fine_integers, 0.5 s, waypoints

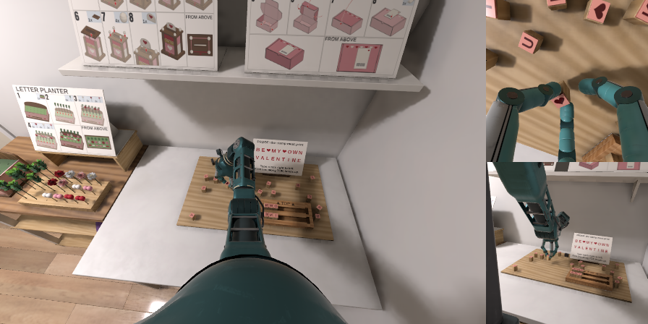R 587 119 63, 0 0 -100, 4 -100 0, 25, tips 0 -18 152, 22 13 152, -17 10 153. Base. Camera 107 7 785, 64 6 -76, 9 -100 0
58743,11859,6294,31407,616,8,2513,0,-1757,15188,2218,1281,15243,-1680,970,15313,0,0,0

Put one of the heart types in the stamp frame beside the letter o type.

55537,2001,11879,30893,-4540,-933,1057,0,-1231,14995,2231,1273,15238,-990,576,15016,-2,0,-2
